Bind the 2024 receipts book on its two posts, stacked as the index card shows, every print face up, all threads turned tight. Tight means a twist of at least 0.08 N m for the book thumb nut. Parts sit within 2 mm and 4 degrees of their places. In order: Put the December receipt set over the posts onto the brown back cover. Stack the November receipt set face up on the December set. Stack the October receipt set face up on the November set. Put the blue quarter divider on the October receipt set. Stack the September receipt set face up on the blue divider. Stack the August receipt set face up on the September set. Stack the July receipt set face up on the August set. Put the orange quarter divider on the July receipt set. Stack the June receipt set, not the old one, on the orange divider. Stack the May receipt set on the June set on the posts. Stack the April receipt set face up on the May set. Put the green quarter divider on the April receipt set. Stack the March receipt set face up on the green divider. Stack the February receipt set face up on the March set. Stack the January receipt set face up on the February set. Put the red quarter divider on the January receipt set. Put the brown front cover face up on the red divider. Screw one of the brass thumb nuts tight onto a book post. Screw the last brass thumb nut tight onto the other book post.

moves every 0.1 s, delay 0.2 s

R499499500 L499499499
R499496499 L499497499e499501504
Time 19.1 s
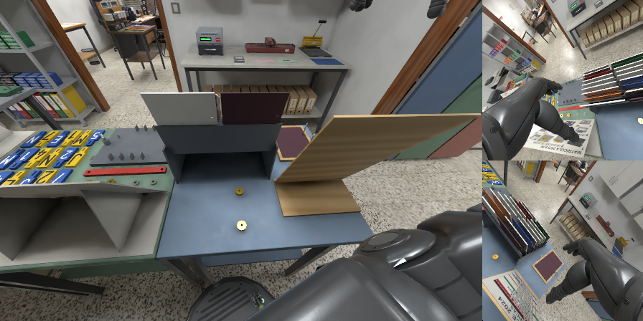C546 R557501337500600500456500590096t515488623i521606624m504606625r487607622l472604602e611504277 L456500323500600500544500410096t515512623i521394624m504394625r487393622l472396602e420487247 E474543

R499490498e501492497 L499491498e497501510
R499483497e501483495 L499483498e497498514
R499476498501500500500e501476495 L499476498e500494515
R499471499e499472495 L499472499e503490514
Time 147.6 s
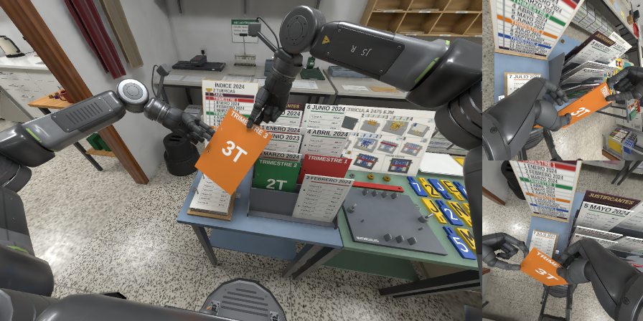C545 R505561348445571456525564572000t514542624i524554625m506553625r489542556l478542551e584524298 L477573349579527445473435429022t515473624i524437626m506435625r490460566l479461559e382554296 E508545

Lt500496500i500506500m500505500
Lt500494500i500507500m500505500
Lt500493500i500507500m500505500
Lm500505500
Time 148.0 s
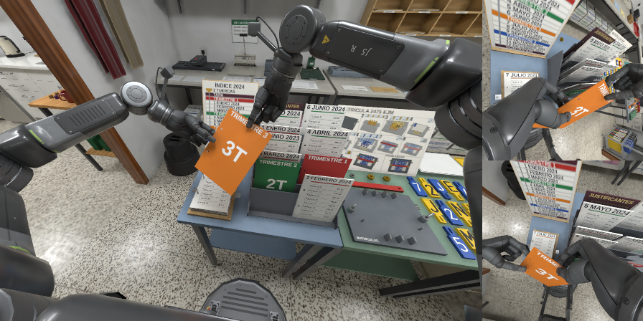C545 R505561348445571456525564572000t515542624i524554625m506553625r489542556l478542551e584524299 L479574347579527445473435429011t515469625i524444626m506442625r490460566l479461559e383554297 E508545

Lt500494500m500505500
Lt500493500m500504500
Rt501510497i499496499m500495498 L501499498t500493497i498505498m500502498
R500500498t501500500i500499500m500499500 L501500498t501488495i497509497m500504497r500500497l500500498
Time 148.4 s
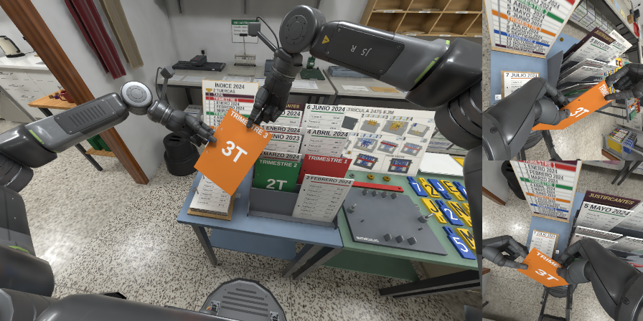C545 R505561348445571456525564572000t514542624i524554625m506553625r489542556l478542551e584524299 L479574347579527445473435429000t515463625i525448626m506448626r490460566l479461559e383554297 E508545

Rt500499500i500501500m500501500 L500501497t502483492i497512495m499507495
R500500498t500499500i500502500m500502500 L498502497i497511496r500500497l501500497
R502498499t500499499i500503499m500502499 L497504495t502483494r500500497
R505495501t500499499i500504500m500503499 L495506494m500506497l501499498
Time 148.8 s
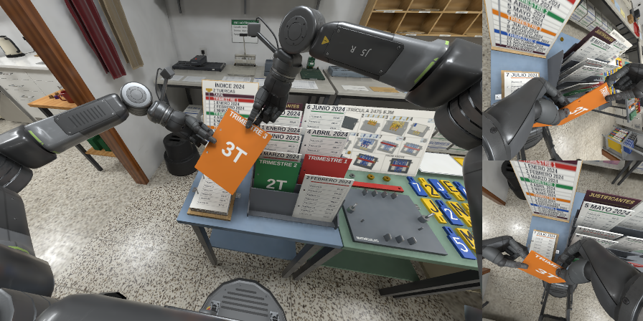C545 R505561348445571456525564572001t515539625i524554625m506555626r489542556l478542551e584524299 L479575347579527445473435429000t515462624i525450626m506449624r490460563l479461557e382554297 E508545

R510489505501500500500t500494499i500506500m500505500r500500503l500499503 L492511493499499500500r500500497l500500498
R517484510502499499500t500494500r500499504 L488517492497498500500
R527485516504498496500r501497504l501498506 L487522494493496501500t503482493r500499497l500500498
R538490521508496493500m500501500r500499505 L487525499488493501500
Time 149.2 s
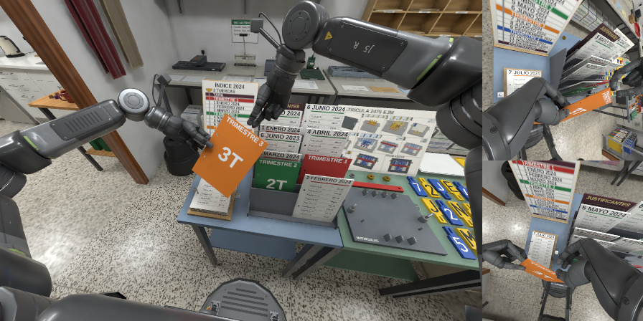C545 R507559350446571456525564573009t514536624i524560625m506559625r490542558l478541552e584523298 L476578345579526445473434430000t514462624i524451625m506449624r490460560l479460555e381556294 E508545

R545494524511494491500m500501500r500499505l500500503 L488526504485491501500r500499498l500499498
R549495526512494490500r500501503l500500502 L488528506483490501500
R548495525512494489500r500500502l500500502 L488527506483489501500r500499498l500499498
R548495525512494489500r500500502e507494495 L487528505483489502500
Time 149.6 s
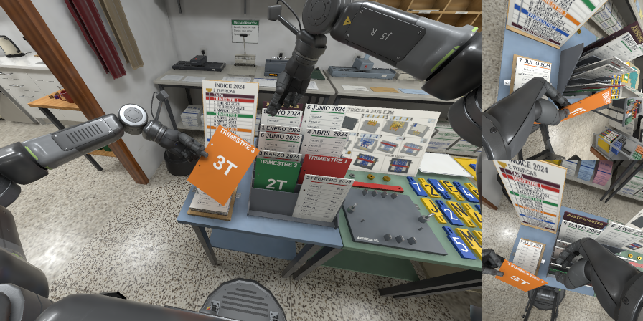C545 R523556360456581462526553581014t514533624i524561625m506561625r490540564l478540557e586522297 L471589346584518449481423440000t514462624i524451625m506449624r490459558l478460552e378558291 E508545

R547495524512494489500 L487527505484490502500
R547495525512494489500 L488527505484490501500m499506498r500498499l500499500
R548497525512494490500 L488527505483490501500
R548497525512494490500 L488527505483489501500
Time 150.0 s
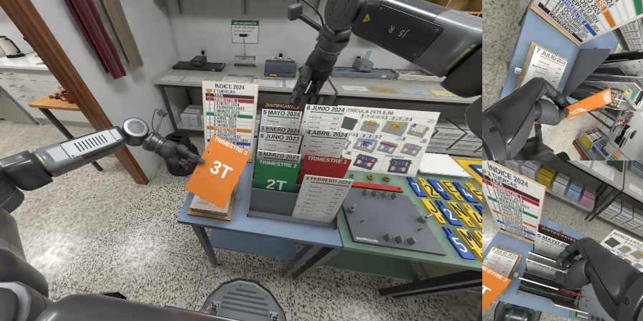C545 R540555369470591471525537589014t515533624i524561625m506561625r490540566l478539559e589520295 L466599349590510458489411455000t514462624i524451625m506449624r490458556l478459551e378561290 E508545

R548496524512494489500 L489526505484490502500
R548496524512494489500 L489526505483490502500e504505504
R545499523512495490500 L488527505483490501500e505506505
R541506521511495491500 L489528505485490501500e505509504
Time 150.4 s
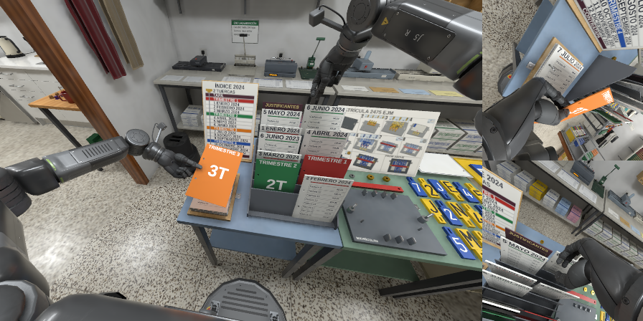C545 R563554382488598487521516597014t515533624i524561625m506562625r490540566l478539559e593522294 L460612352596502472496402479000t514462624i524451625m506449625r490457556l478458551e379565291 E508545

R532514516508496493500 L491529503488492501500e506510505
R519522508505498496500 L496528501493495501500
R507519502 L499521500497498501500
R502510499 L500510499
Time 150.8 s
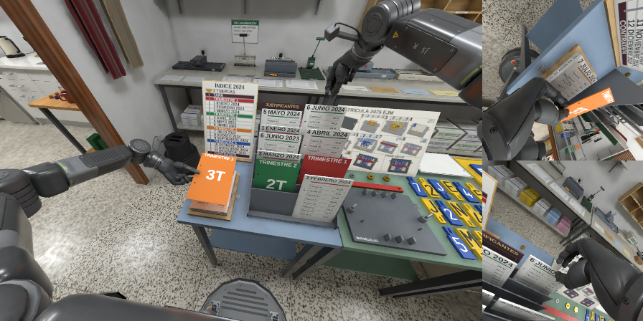C545 R578558391499600499515501599014t515533624i524562625m506562625r490540566l478539559e596525293 L456623355599499484499400499000t514462624i524451625m506448625r490457556l478458551e381568293 E508545

L500501499500500500500
R501499498500500500500
hold
hold
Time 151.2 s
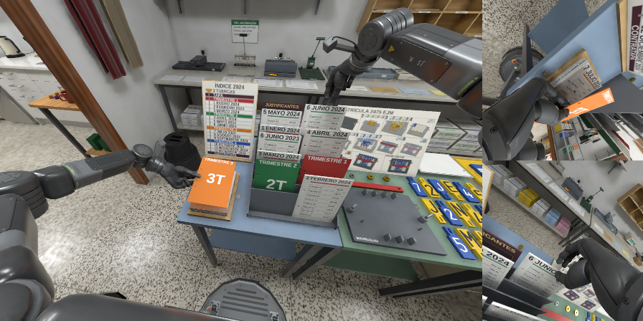C545 R578562391500600500515500599014t515533624i524562625m506562625r490540566l478539559e598527292 L456628355599499484499400500000t514462624i524451625m506448625r490457556l478458551e382570294 E508545

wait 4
L500498499
hold
hold
hold
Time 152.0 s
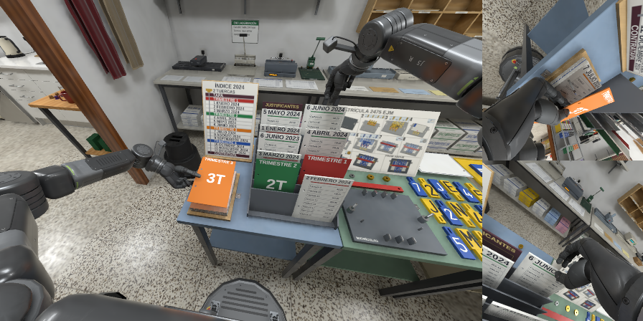C545 R578562391500600500515500599014t515533624i524562625m506562625r490540566l478539559e598527292 L456628355599499484499400500000t514462624i524451625m506448625r490457556l478458551e382570294 E508545

R501504501497500500500 L501501500497500500500t504482493i498508497m500507496
R501509504494500501500 L501504500493501501500
R500512504493500501500 L501506500491501501500
R500512502495500500500 L500505500492501501500
R500509498497500500500 L500505499495500500500
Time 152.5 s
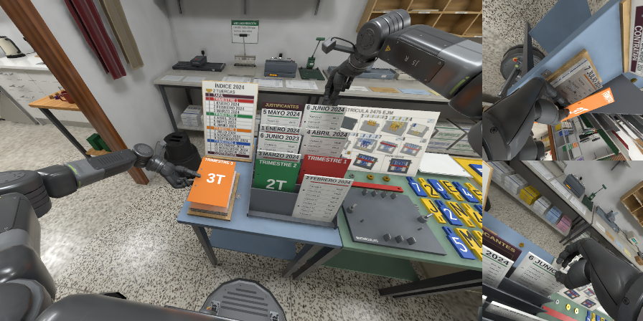C545 R578564392499600496515504599014t515533624i524562625m506562625r490540566l478539559e595528295 L455629355599499484500400505000t515462624i524451625m506449625r490457556l478458551e384571295 E508545

R500508496 L501505498497500500500
R501507495 L501506498
R501507496 L501507499
R501504497 L501505499
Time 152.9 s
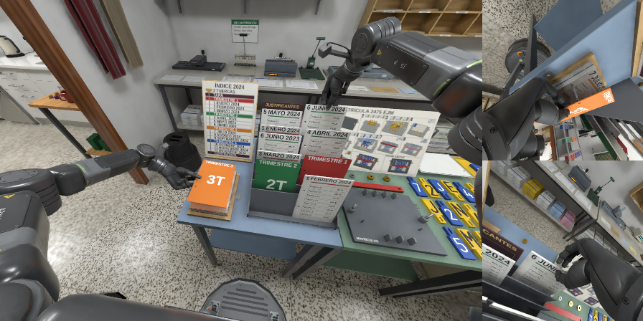C545 R578568392499600490515510598014t515533624i524562625m506562625r490540566l478539559e593530296 L456631355599498484500401513000t515462624i525452625m506449625r490457556l478458551e386572297 E508545

hold
hold
hold
hold
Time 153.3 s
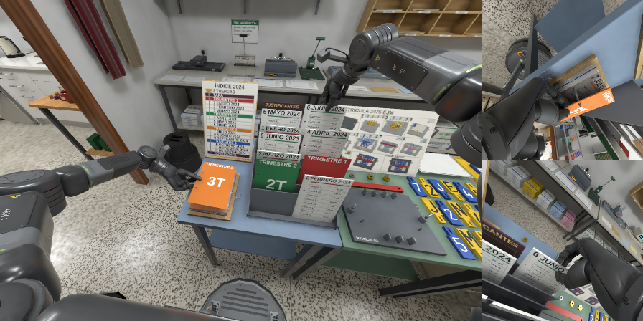C545 R578570392499600490515510598014t515533624i524562625m506562625r490540566l478539559e595531296 L455634355599498484500401513000t515462624i525452625m506449625r490457556l478458551e387574298 E508545

R501499498
R501499498499500500500t500504500i500496500m500495500 L500499499501500503500
R501499497497500501500 L500501499501500506500
R500499497496500501500i500496500m500495500 L501502499502500510500
R500499496496500501500t500503500i500496500m500495500 L501505499502500514500
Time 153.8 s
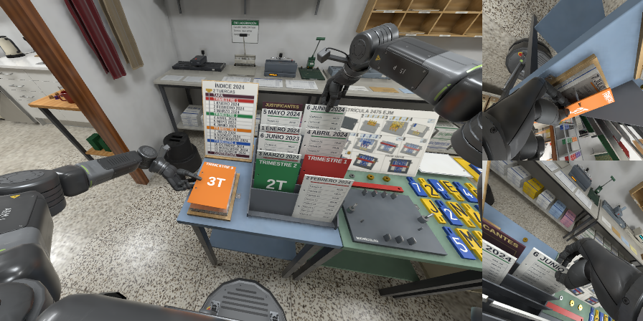C545 R578570391499600490515510598013t515533624i524561625m506561625r490540566l478539559e595531296 L455634355599500484502401513000t515462624i525452625m506449625r490457556l478458551e387573298 E508545

R499498495497500501500t500503501i500496501m500495500 L501503499502500517500
R500498492499500500500t500503500i500496500m500495499 L501502498502500518500t505481493m499505497e501481506
R501497491501500500500t501500500i500496500m500499499 L502501498503500519500
R501497490t501508497i499497498m500496498r500500499 L502500498503500518500
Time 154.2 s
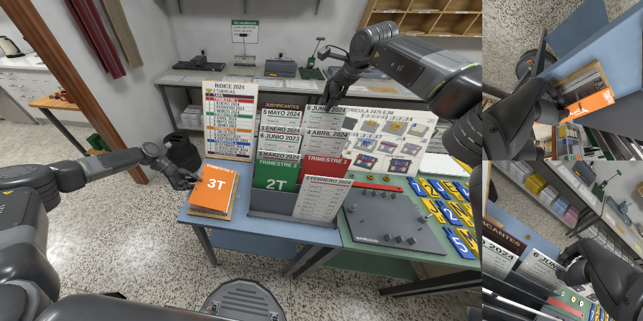C545 R578570390498599485515515598003t515537624i524556626m506554626r490540566l478539559e592531297 L455636355597517484519402511000t515463624i524452625m506450624r490457556l478458551e386569298 E508545

R501497492501500500500t502516494i498494497m499492496r500500497l501500498 L502500498503500518500
R500497495501500500500t502522491i497492496m499490495 L502501498502500517500
Ri498491496r500500497l501501497 L502501499502500515500
Rm499490495r500500497 L502501499501501512500
